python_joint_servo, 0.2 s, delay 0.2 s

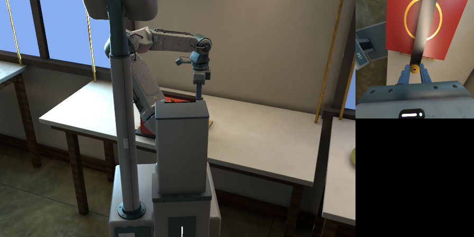R joints -46 48 -92 114 50 76 35, 464 -122 201, 1 0 -100, 99 -16 1, 25. Torso joints 421. Base. Camera -1002 67 939, 86 -6 -50, -7 -100 0
arm.servo_j([-0.796, 0.837, -1.606, 1.984, 0.878, 1.322, 0.617])
arm.gripper.move(0.025)
torso.move(0.421)
base.move(0.000, 0.000, 0.000)

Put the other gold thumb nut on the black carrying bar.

arm.servo_j([-0.775, 1.021, -1.724, 1.988, 1.015, 1.479, 1.351])
arm.gripper.move(0.000)
